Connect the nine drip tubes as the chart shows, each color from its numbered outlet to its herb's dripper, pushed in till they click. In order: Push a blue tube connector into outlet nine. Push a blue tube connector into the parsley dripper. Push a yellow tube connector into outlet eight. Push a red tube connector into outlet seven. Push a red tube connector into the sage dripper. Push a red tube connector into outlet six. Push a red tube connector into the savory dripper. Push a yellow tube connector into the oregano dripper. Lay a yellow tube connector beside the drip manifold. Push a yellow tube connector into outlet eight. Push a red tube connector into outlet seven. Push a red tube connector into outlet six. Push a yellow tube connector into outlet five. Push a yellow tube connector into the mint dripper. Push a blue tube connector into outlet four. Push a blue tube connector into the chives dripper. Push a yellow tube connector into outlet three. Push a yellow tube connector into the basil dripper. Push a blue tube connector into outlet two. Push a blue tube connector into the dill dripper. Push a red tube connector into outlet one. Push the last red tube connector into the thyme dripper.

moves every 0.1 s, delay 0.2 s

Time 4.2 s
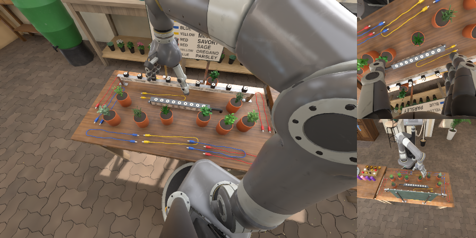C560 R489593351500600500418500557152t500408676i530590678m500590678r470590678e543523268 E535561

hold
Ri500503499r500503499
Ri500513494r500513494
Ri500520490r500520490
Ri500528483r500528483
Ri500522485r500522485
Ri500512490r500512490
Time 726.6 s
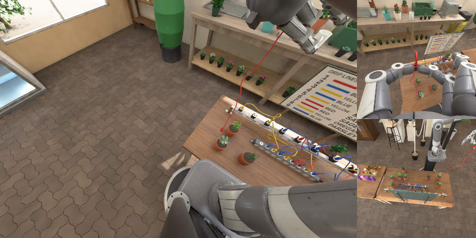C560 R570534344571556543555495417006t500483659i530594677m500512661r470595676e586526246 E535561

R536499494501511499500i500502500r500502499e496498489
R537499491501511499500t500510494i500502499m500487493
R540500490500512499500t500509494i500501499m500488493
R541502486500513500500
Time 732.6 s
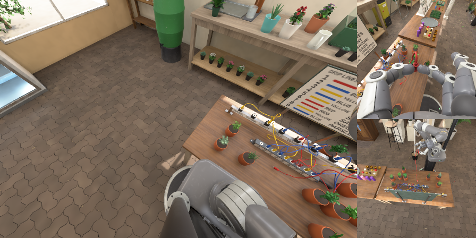C560 R643580252577556469466495406006t500483659i530594677m500512662r470594677e596555176 E535561

hold
hold
hold
hold
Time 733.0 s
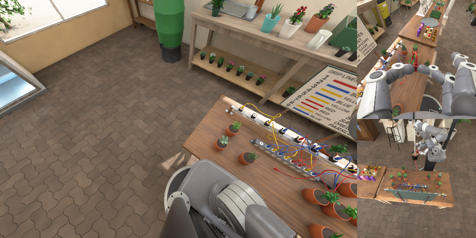C560 R643580252577556469466495406006t500483659i530594677m500512662r470594677e596555176 E535561

hold
hold
hold
R501498506
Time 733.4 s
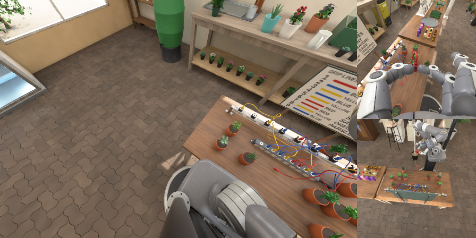C560 R643580252577556469466495406006t500483659i530594677m500512662r470594677e596555176 E535561

R503496512500499500500
R505493521500498500500e502487516
R507490528500497500500e499481521
R508488533500496500500t500509494i500501499m500486491r500501499e499479525
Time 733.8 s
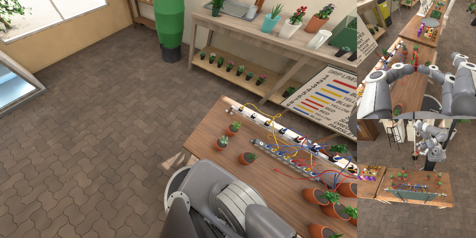C560 R644579256577556470467495406006t500483659i530594677m500512662r470594677e597552180 E535561

R508489536500496500500t500510494m500484490
R509492536500496499500t500512492m500482488
R509496536500496499500t500513491m500479486
R509501536501496500500t500515490m500477484
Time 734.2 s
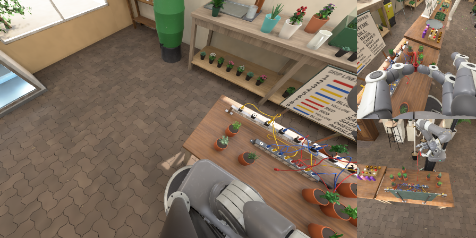C560 R647575269578556472470494405006t500483659i530594677m500512661r470594676e597545190 E535561

R509504535501496500500t500516489m500475482e510494528
R509506535e509494528
R508506535500497499500m500475483
R508508535500496500500
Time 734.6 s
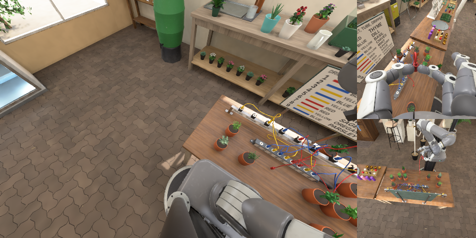C560 R651575286579556476475494403006t500483659i530595676m500512661r470595676e602540206 E535561

R508510533501496500500e516504525
R504516528501496500500e517507520
R499524522501495500500e517509515
R494533516501494500500e517511509
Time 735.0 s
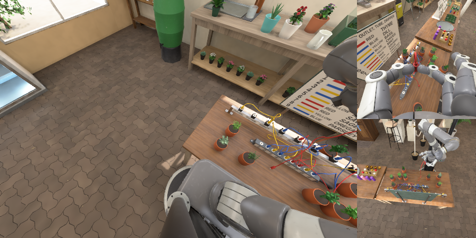C560 R655578300580556478478494403006t500483659i530595676m500512661r470595676e606539216 E535561

R491539511500494500500e516513506
R490541509500494500500e516514506
R490542509501495500500e516513507
R490543508501495501500t500515490i500499500m500477484r500499500e515512510
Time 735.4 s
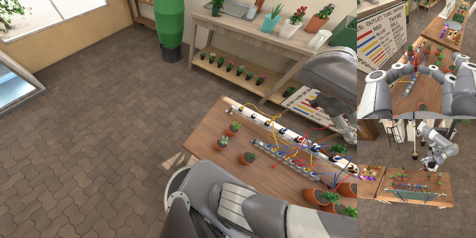C560 R652594308582556485486494401006t500483659i530595676m500512661r470595676e614544222 E535561

R491544508500496501500t500516489m500475482e515512513
R491546507500497501500e514513517
R492548506i500501500e514513520
R492550506r500501500e514514524
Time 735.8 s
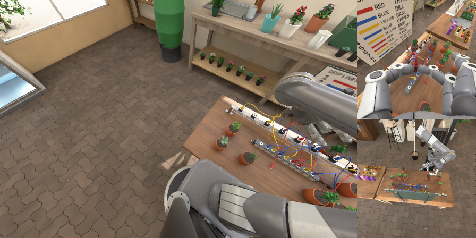C560 R649611311582556490491495401006t500483659i530594676m500512661r470594676e619548227 E535561

R492551506e515515526
R493551506500499502500e514518527
R493550505e515521528
R494549504e515524527
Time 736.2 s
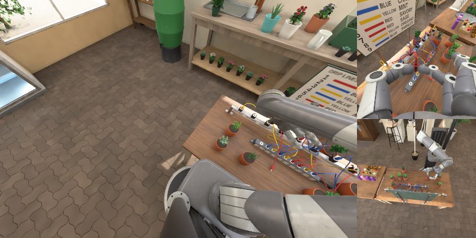C561 R645633314582556491492495400006t500483659i530595676m500512661r470595676e625554238 E535561

R496548504e515527525
R499546502501500501500e514529521
R502544501e514530517
R503543501e514532514
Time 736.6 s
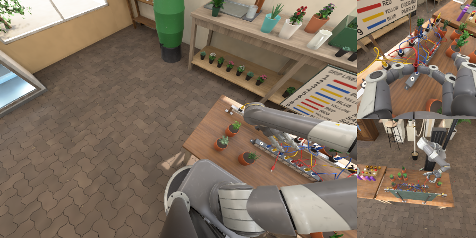C561 R643658316582557491493494400006t500483659i530595676m500512661r470595676e632567253 E535561

R504542501e512532513
R505541499e511533510
R506539498501499499500e510533509
R506534498e508528506
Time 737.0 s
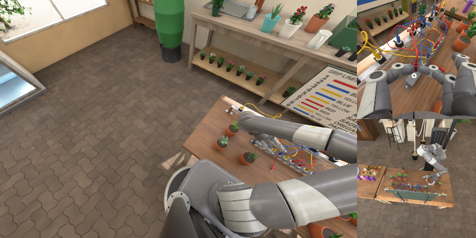C561 R645677317581557491493495400006t500483659i530595676m500512661r470595676e638581260 E535561

R503528499e505524506
R501519499500500500500e504517503
R500511500t500515490i500499500m500477484r500499500
R500504500t500511493i500497501m500482489r500497501
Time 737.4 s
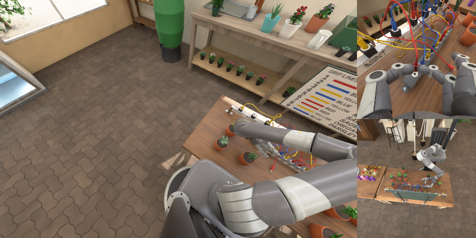C560 R647690316582556492493496400006t500483659i530595676m500512661r470595676e640590263 E535561

Rt500508495i500497502m500487493r500497502
Ri500499501r500499501
Ri500501500r500501500
R500500500
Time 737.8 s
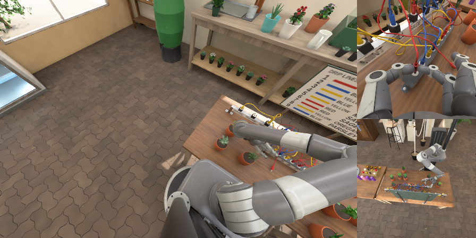C560 R647693316582556492493496400006t500483659i530592677m500512662r470592677e640592263 E535561

R500502500
R500504499501500499500
R500506499501500498500
R500507499501500498500
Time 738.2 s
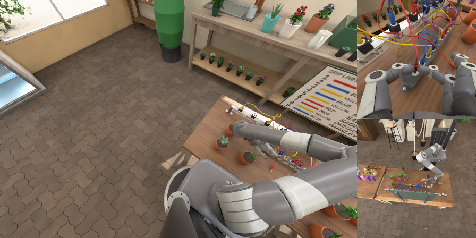C560 R647693316582556492493496400006t500483659i530593677m500512662r470593677e640592263 E535561

R500506500
R500504500
hold
Rt500509494i500501499m500486491r500501499
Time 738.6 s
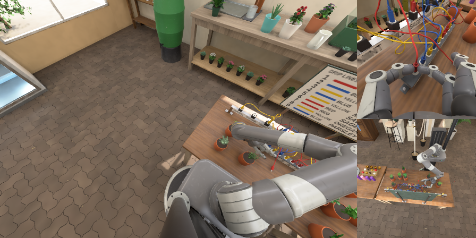C560 R647696316584554492493497400006t500483658i530593677m500512662r470593677e640594266 E535561

Rt500510494m500484490
Rt500512493m500481488
Rt500512492m500481487
Rt500510494m500483490
Rt500508495m500486492
Rt500507496m500489494
R499501500t500505497m500491495
R498501500m500493495
Rt500504497i500502499m500494496r500502499
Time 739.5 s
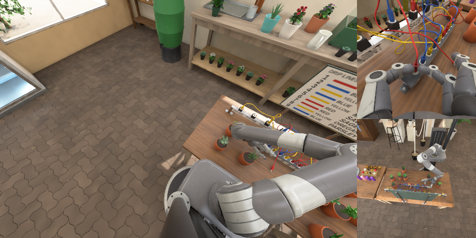C560 R647696316584554493493497400006t500483658i530594676m500512662r470594676e640594266 E535561

Rt500503498i500505498r500505498
Ri500508497m500495497r500508497
Ri500509496r500509496
Ri500509495m500496498r500509495
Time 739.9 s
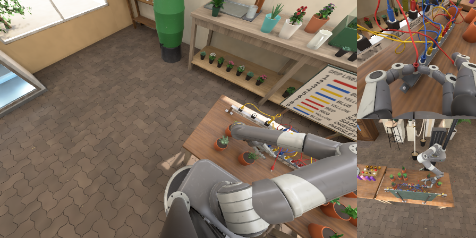C560 R646696316584554492493497400006t500483658i530596675m500512661r470596675e640594266 E535561

Rt500504498i500508495m500494497r500508495
Rt500508495m500487492
Rt500513492i500501500m500479487r500501500
Rt500516490i500494503m500475483r500494503
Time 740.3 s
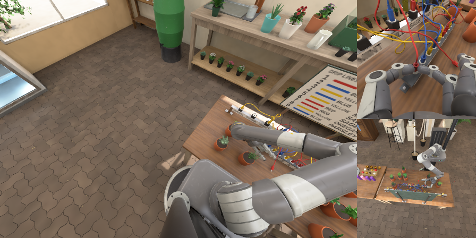C560 R646696316584554492493497400006t500483658i530607670m500512661r470607670e640594266 E535561

Ri500492504r500492505
Ri500493504r500493504
Ri500493504r500493504
Ri500494503
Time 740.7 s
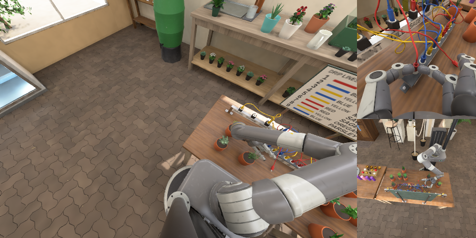C560 R646696316584554492493497400006t500483658i530602672m500512661r470603672e640594266 E535561

hold
R499501500e501504499
R499503500i500498501r500498501
R499506499
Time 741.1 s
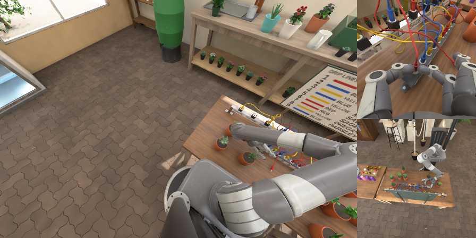C560 R646696316584554492493497400006t500483658i530596676m500512661r470598675e640595266 E535561

R499509499
R499510499
R499510499
R500508499
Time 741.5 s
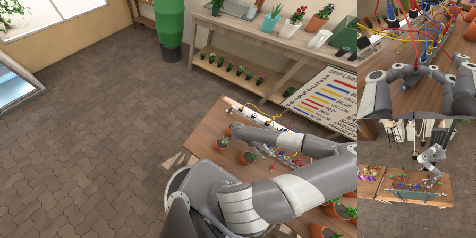C560 R646697316584554493493498400006t500483658i530595676m500512661r470596676e640596267 E535561

hold
R500500499
R500498499
R500497499
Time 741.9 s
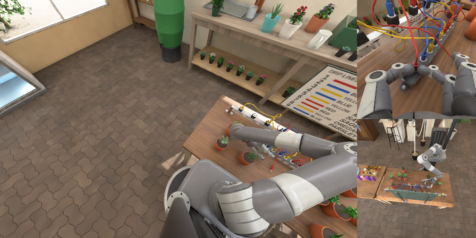C560 R646699316584554493493497400006t500483658i530594676m500512661r470596676e640597268 E535561

hold
hold
Rt500509495m500487492
Rt500500499m500499500
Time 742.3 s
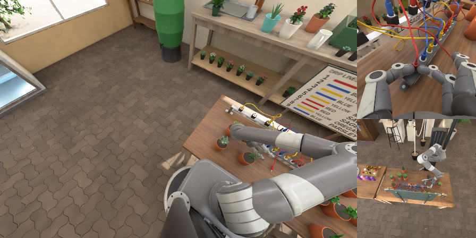C561 R646699316583555492493497400006t500483659i530594676m500512661r470596676e640596267 E535561

Rt500498500m500502500
Rt500497500m500503500
Rt500496500m500505500
Rt500492500i500510495m500510500r500509495
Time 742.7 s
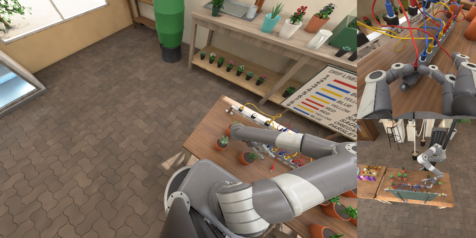C560 R646698316583555492493497400006t500482659i530594676m500512662r470596676e640596267 E535561

Rt500494500i500519490m500509499r500517490
Ri500523486r500520487
Rt500499499r500516489
Ri500510492r500513490
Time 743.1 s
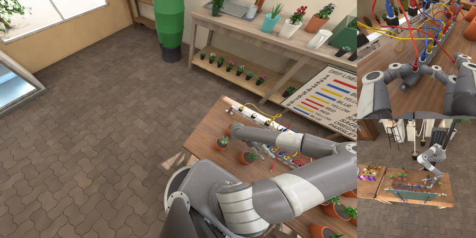C560 R646698316583555492493497400021t500476659i530603672m500520661r470603672e640596267 E535561

Ri500508493r500509493
hold
R500498500e501501498
R499494501r500501499e501498497
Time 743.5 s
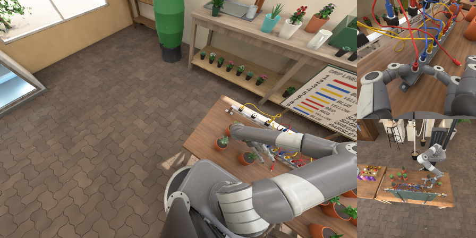C560 R646698316583555492493497400025t500475657i530621660m500523661r470622659e640596267 E535561

R497485500500500501500i500501499e499488495
R496473500500500503500e499478486
R493462499500499507500e499471473
R489455497500498510500e499467462
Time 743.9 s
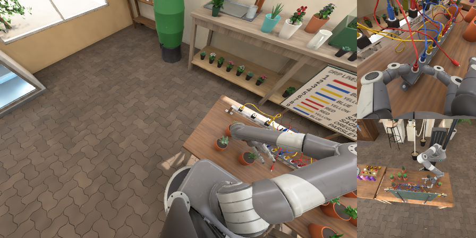C561 R645695316583555492493497400025t500475657i530624657m500523661r470624657e640594266 E535561

R487456495499496512500e500471453
R486462492498493513500e501482447
R489473488498491513500e503497442
R496484485498489513500
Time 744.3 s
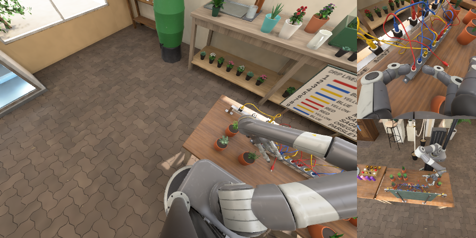C560 R640677315575566495497496400025t500475658i530625657m500523661r470624657e640581250 E535561

R501491483497487512500
R504495482497487511500
R505496482497487510500e497532442
R505496482497487510500e494535446
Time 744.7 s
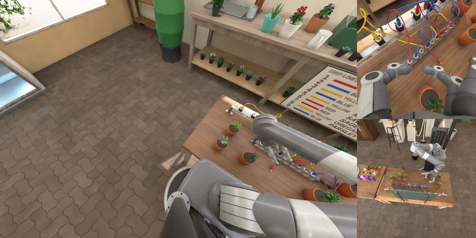C560 R637669309561579503515493401025t500475658i530625657m500523661r470624657e641584224 E535561

R505496482497487510500
R506496483496487510500
R506499485495487510500
R507502486494488509500e493523478
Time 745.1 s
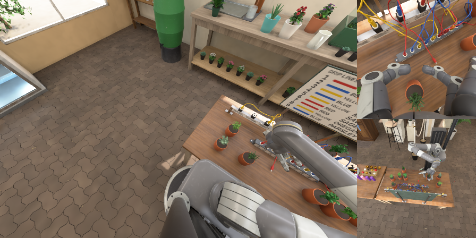C560 R639667301546588510535492407025t500475658i530625657m500523661r470624657e638598201 E535561

R509505486493488509500
R509509487493488509500
R510510488493488508500
R510510489492488508500
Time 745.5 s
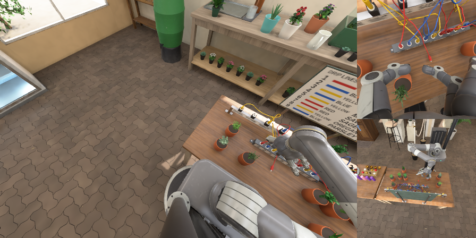C560 R642669294529595509556491418025t500475658i530625657m500523661r470624657e634610189 E535561

R510510488492488507500e502509500
R510510488492488507500e501508502
R511510488491488507500e503504505
R511510489490488506500
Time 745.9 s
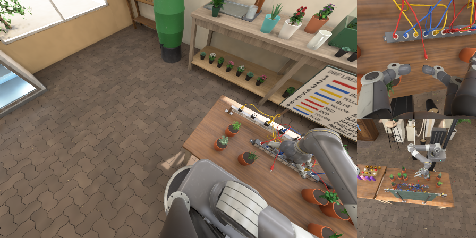C560 R646673289518598504570490429025t500475658i530625657m500523661r470624657e633613188 E535561

R509514490491489505500
R509518490492490504500
R510525490492491503500e504515508
R510533491493493503500e503525507
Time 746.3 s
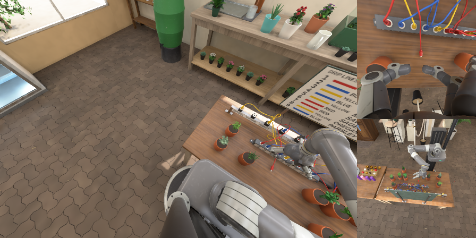C560 R650678284509599493583489445025t500475658i530625657m500523661r470624657e635614190 E535561

R509538492495494502500
R508537493496495501500
R505532495497497501500e498525502
R503522497498498500500
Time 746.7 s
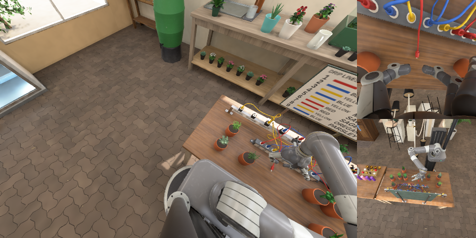C560 R655693279505598483590488457025t500475658i530625657m500523661r470624657e636626194 E535561

R501512499
R500504500
hold
hold
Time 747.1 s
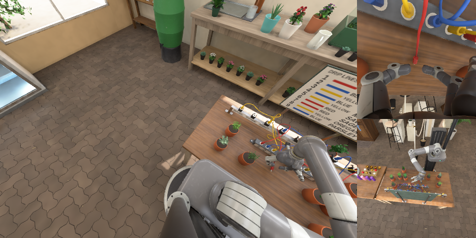C560 R656702278504598480591488460025t500475658i530625657m500523661r470624657e635631194 E535561

R501504500499501500500
R502509501498502501500
R501514502498502501500
R501515501499502501500e500511504
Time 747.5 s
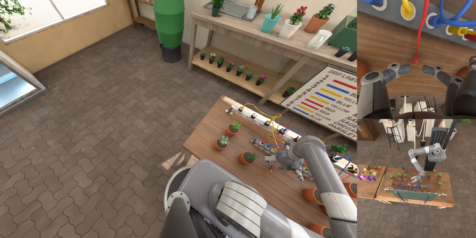C560 R656703278504598479590488459025t500475658i530625657m500523661r470624657e636631196 E535561

R500511500e499511503
R500506500e499507501
R500502500
hold
